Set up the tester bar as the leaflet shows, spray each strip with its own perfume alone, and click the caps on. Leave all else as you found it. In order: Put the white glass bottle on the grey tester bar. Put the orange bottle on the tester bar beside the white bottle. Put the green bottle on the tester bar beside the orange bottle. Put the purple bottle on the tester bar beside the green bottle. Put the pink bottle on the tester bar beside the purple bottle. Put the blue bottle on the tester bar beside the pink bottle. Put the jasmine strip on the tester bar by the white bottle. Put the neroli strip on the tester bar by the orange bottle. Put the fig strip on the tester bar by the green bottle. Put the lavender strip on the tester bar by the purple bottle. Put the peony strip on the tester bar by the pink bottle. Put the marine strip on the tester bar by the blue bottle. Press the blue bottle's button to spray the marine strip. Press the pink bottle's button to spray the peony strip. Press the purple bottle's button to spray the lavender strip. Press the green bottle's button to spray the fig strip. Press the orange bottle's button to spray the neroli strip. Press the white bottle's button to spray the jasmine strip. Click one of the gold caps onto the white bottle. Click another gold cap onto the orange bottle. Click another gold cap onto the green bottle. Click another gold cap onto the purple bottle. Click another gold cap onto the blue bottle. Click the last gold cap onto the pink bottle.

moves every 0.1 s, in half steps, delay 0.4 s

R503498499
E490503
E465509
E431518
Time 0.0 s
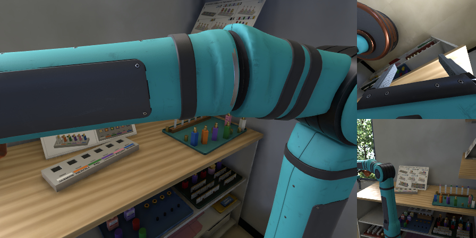C522 R424577287500600500406500465110

E400526
E384530
E389529
E415522
hold
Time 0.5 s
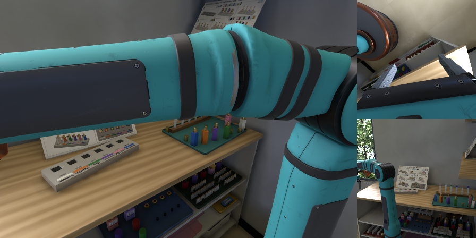C522 R424577287500600500406500465110

hold
hold
hold
hold
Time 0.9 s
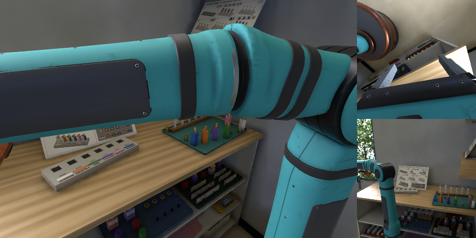C522 R424577287500600500406500466110

hold
hold
E505504
E525518
E556541
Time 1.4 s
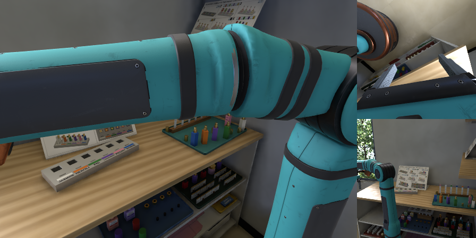C522 R424577287500600500406500465110

E592567
E623590
E644605
E653611
E647607
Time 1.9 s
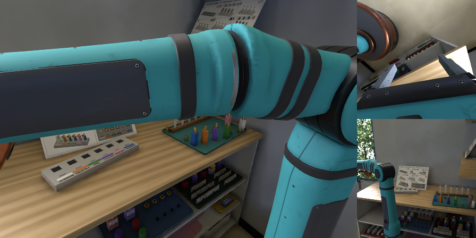C522 R424577287500600500406500465110

E629593
E598571
E561544
hold
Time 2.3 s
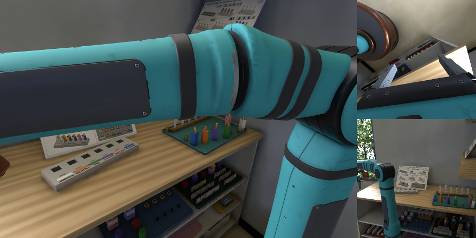C522 R424577287500600500406500465110

hold
hold
hold
hold
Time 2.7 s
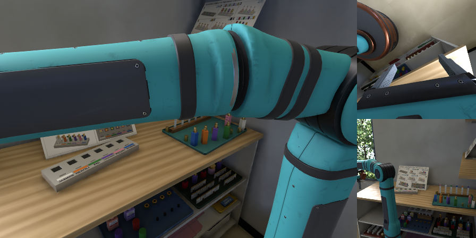C522 R424577287500600500406500465110

hold
R510496514
R520494533
R539492568500498500500
R553490598
R567488623502496501500
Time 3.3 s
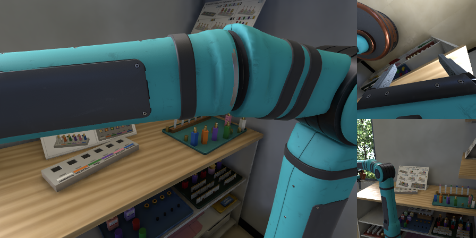C522 R424577287500600500406500465110

R573486636
R575488640502496501500
R575488643
R575488643502496501500
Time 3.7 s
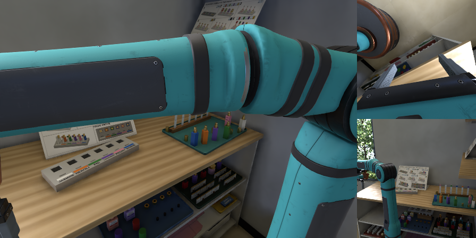C522 R428576295500600500406500465110

R576488644
R578486644502496501500
R577486644
R577486644503496499500
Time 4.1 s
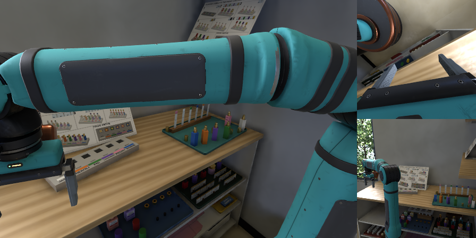C522 R440574318500600499407500463110

R576486645503496499500
R577488646
R577488645503496499500
R576488645
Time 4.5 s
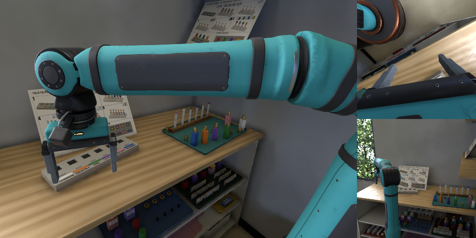C522 R452573342499600499408499461110

R576488643503496499500
R576488644
R577488645503496499500
R576486645
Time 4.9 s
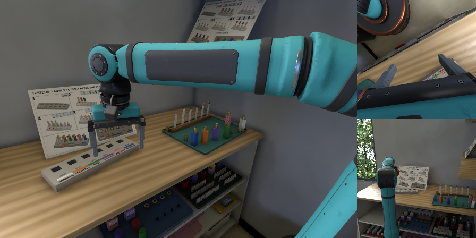C522 R464571366499600499409499459110

R576488646503496499500
R575486646
R576488647503496499500
R576488646
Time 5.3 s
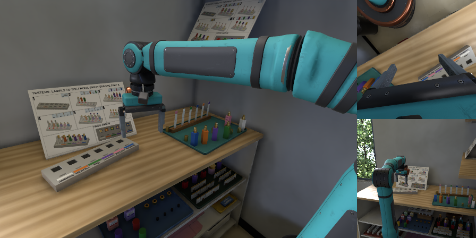C522 R476569390499600499409499458110

R576488644501496498500
R575486645501496498500
R577488646
R576488646503496499500
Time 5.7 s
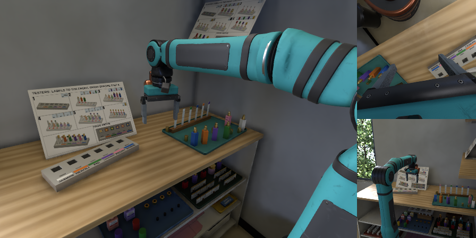C522 R490567417499600499410499456110

R576488645
R575488645503496499500
R576488647501496498500
R576488647501496498500
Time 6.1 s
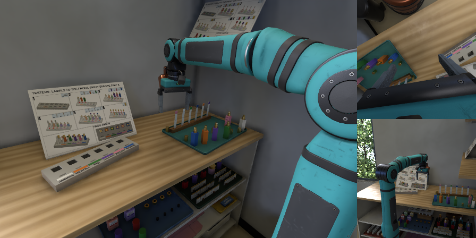C522 R501565437499600499411499454110

R576488646501496498500
R573490641
R570490630501496498500
R554492604
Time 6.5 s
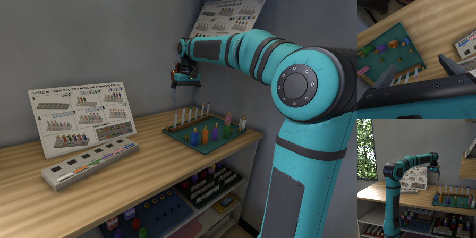C522 R513564461499600499412499452110

R538492575
R521494540
hold
hold
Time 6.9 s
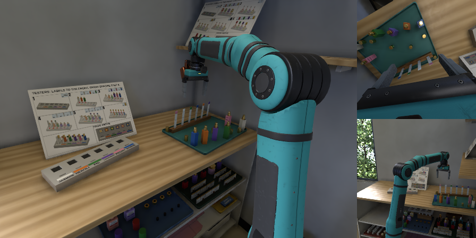C522 R525562485499600499413499451110

hold
hold
hold
hold
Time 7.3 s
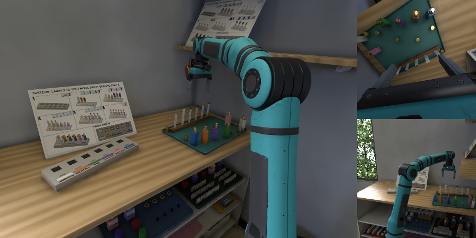C522 R530561495499600499413499450110

R498496496
hold
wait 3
R514504499501500498460
R531514502503502499460
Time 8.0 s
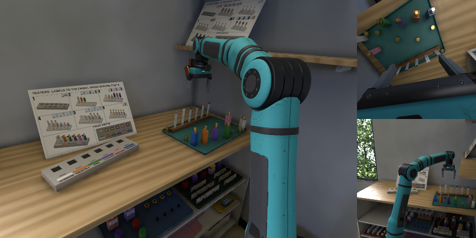C522 R530561495500600500413499450110

R550538506503502499460
R560562509500502500466
R561586510500502500500
R561596509
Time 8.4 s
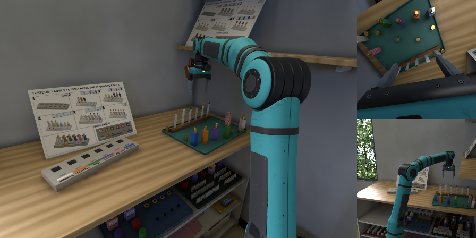C522 R531562495500600500413500450087

R574586512
R593566513501504498500
R617540520
R634520522500506500500
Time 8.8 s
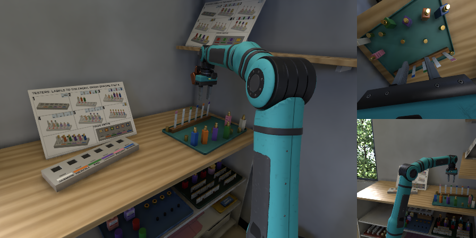C522 R540572496500600500413500451042

R642510524500506500500
R643512524500506500500
R641516524501504498500
R637520522501504498500
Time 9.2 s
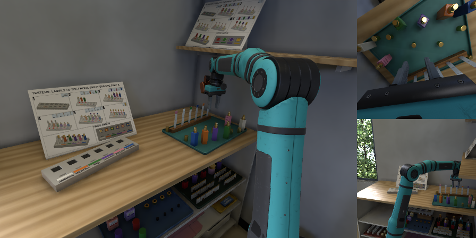C522 R556584499500600500412500453042

R631520521501504498500
R622522520501506498500
R599520517
R574512511
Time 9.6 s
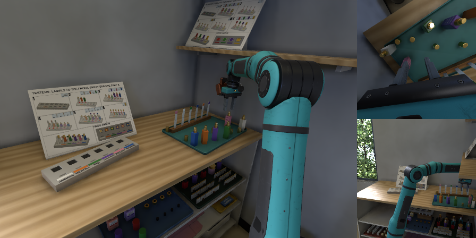C522 R580586504499600500410500455042

R541506506
hold
hold
R499496497
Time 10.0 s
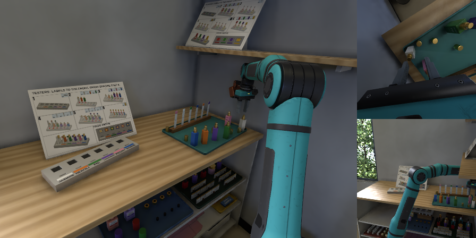C522 R600590507500600500409500458042

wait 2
R497510497
R497526497
R497554497
R497572497
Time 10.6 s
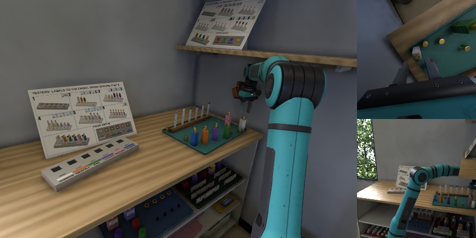C522 R603591508500600500409500458042

R496572498
R497556497500502500492
R499532497
hold
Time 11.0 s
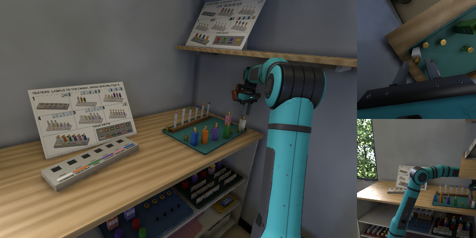C522 R603596508500600500409500458042

R499502497500500500500
R499496497500500500466
hold
hold
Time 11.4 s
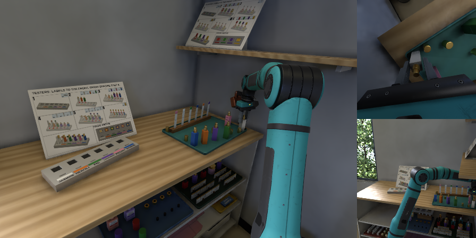C522 R603606508500600500409500459034

hold
R499492497
R499474497
R499452497
R498426499
R496412498
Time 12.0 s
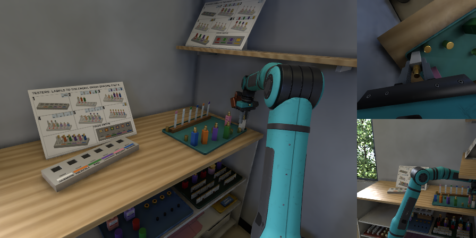C522 R603606508500600500409500459026

R484422493
R466442482
R437462469
R412470458
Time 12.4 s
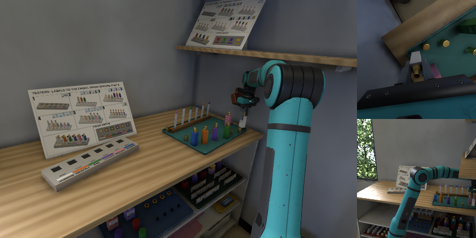C522 R603599508500600500409500459026

R393470451
R383468447
R374472445
R366476441499498502500
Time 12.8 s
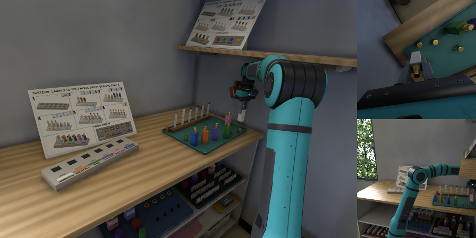C522 R594589504500600500409500459026

R361482439499494502500
R359488438499486502500
R357492438499464502500
R355496433500438500500
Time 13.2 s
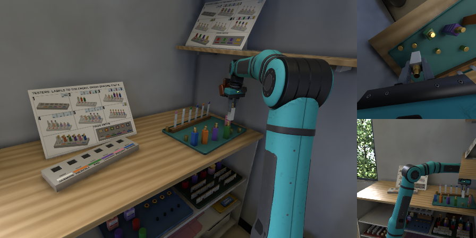C522 R577585497501600500409501459026

R354496429500420500500
R354496423500412500500
R356496422499412502500
R356498420499410501500
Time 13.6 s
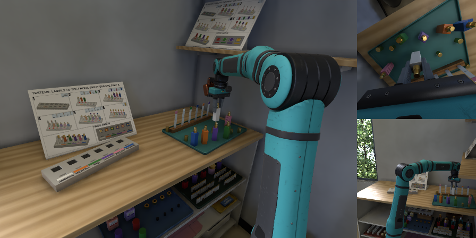C522 R554584487500600500414500448026

R356498421499410503500
R356498421499410503500
R355498423499410503500
R356498421498410502500
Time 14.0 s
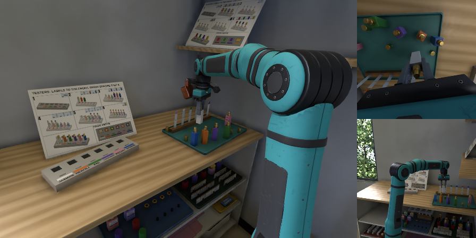C522 R527583473501600500454501411026

R354500423498410502500
R355500424498410502500
R354502425500410500500
R353500426500410500500
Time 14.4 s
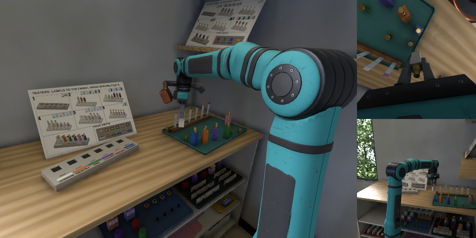C522 R506584462501600501497501400026

R354500426499412502500
R353500426499412502500
R354500427499412502500
R355500426499410501500
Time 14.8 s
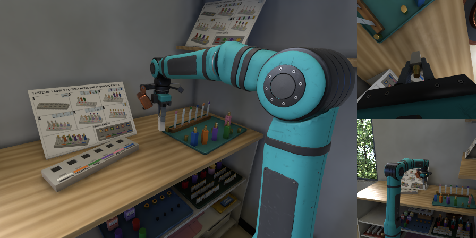C522 R479584448501600501552500415026

R355498424498410501500
R357498423498410501500
R359498420498410501500
R362498417498410501500
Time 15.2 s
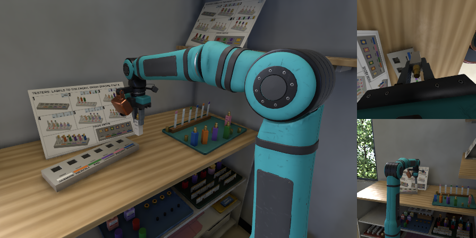C522 R455584436501600501587500450026

R363496412498410502500
R371496413500416502500
R409496435500440502500
R451498465500466502500
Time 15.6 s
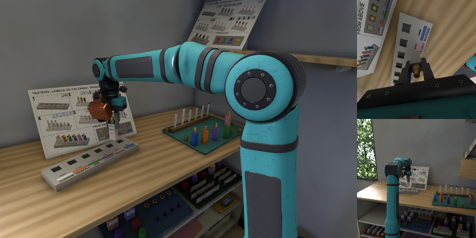C522 R431585423501600500600499499026

hold
hold
hold
hold
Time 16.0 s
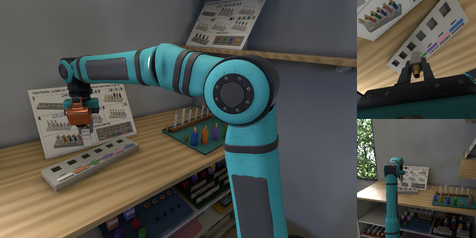C522 R415585412500600501594499535026

R503496499
hold
R506496500
R506496500
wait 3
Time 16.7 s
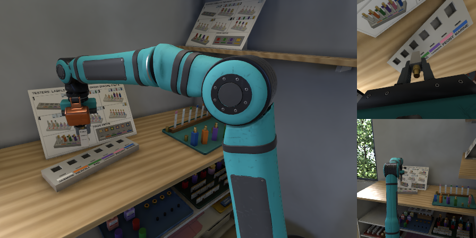C522 R414585412500600500592500538026

R462496465500472500500
R424496432500444500500
R395502406500424500500
R397508405500426500500
R422518426500442500500
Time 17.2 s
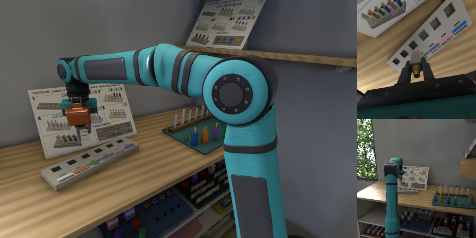C522 R414585412500600500592500538026

R451526450500460500500
R476522474
hold
hold
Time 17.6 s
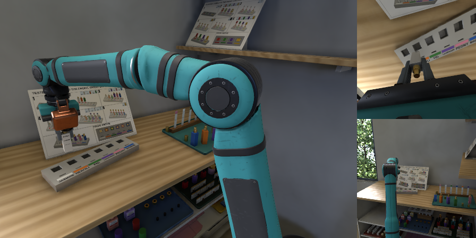C522 R400585400500600500574500567026

hold
hold
R503508500501498502500
R500522500
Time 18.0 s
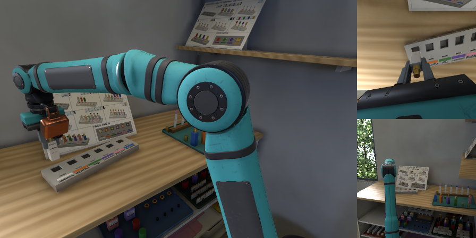C522 R393589394500600500561500579026

R500540500
R502550499
R502550499
R504544499
R502536499
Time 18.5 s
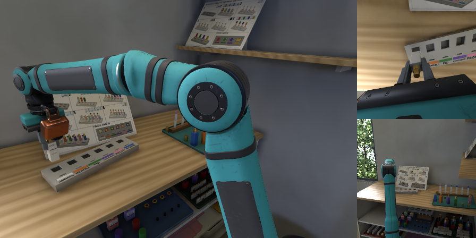C522 R393591394500600500561500579026

R504534499
R502528499
R502520499
R502510499
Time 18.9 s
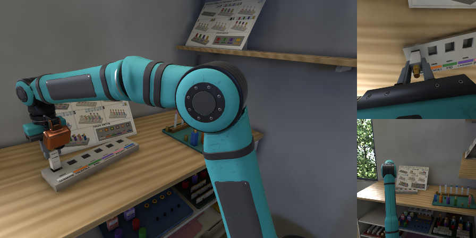C522 R393599394500600501561500580026

hold
hold
R503500500498500501513
hold
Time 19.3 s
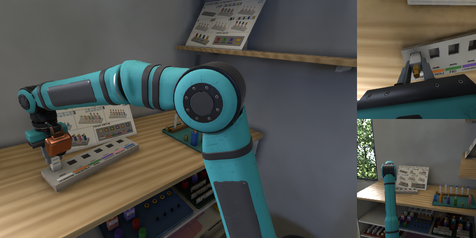C522 R393605394500600501561500580026

hold
R503496498500500500500
R503492498
R503478498
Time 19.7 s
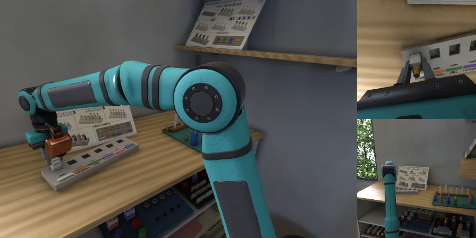C522 R393606394500600500561500580038

R502456499
R502416499
R508382501500502500503
R534366515500514500500
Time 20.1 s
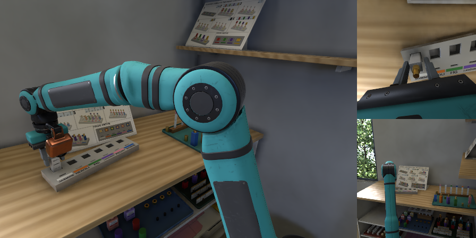C522 R393606394500600500561500580039

R569378531500528500500
R607418548500546500500
R634460561500558500500
R648490568500564500500
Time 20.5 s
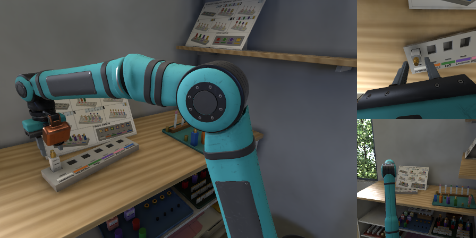C522 R393592394500600500561500579042

R653502570500566500500
R653502571500566500500
R656502570501568498500
R656502572501568498500
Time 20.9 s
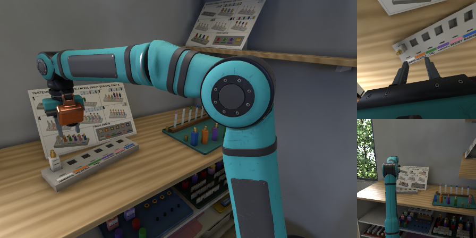C522 R410580402499600500579501561042

R655504571501568498500
R656504573500566500500
R654504572502566500500
R656504571502566498500
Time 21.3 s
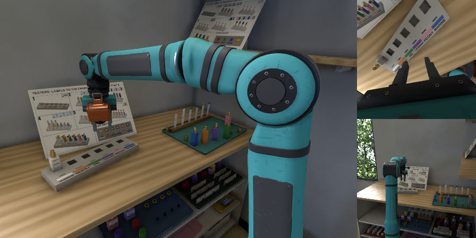C522 R435581414499600500596501527042

R655502571502566498500
R655502573500566498500
R655502572500568498500
R655504571501568497500
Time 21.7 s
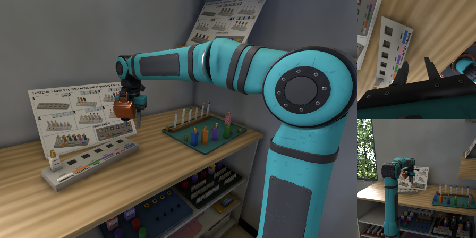C522 R461582426499600500599501489042

R656504572501568497500
R656504572502566499500
R655504574502566499500
R655504573501566499500
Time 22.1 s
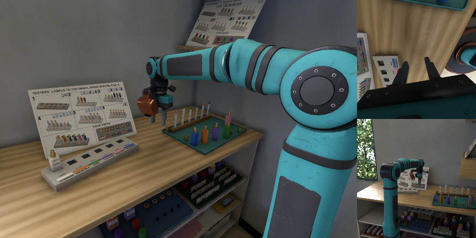C522 R486582438499600500588501453042

R653504572501566499500
R648510569501564498500
R636516565501560498500
R600530547502544496500
